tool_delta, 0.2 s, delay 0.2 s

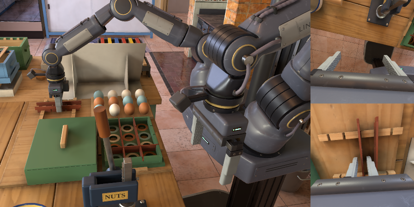R -353 597 963, 0 100 0, -20 0 98, 22. L 132 362 425, 0 100 0, -33 0 94, 110. Base. Camera 631, 3 50 87, 100 -6 0

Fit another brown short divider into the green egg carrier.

R500500500500500500478 L500500500 B500500500
